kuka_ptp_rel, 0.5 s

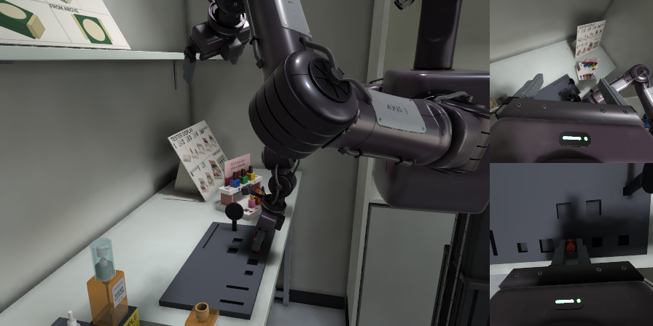R joints 90 25 -118 112 -61 -30 -8, 436 -76 40, 34 1 -94, 1 -100 0, 19. L joints 104 45 -50 102 -83 14 -55, 510 69 544, 43 -65 -62, -63 -71 31, 110. Torso joints 766. Base. Camera 265 804 559, 22 -93 -29, -97 -23 0

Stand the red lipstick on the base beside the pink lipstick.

R: PTP_REL {A1 2.97, A2 3.39, A3 1.67, A4 3.35, A5 -2.43, A6 2.13, A7 0.64}
R: GRIP(13.0)
L: PTP_REL {A1 0.03, A2 -0.03, A3 0.00, A4 0.03, A5 -0.01, A6 -0.02, A7 0.05}
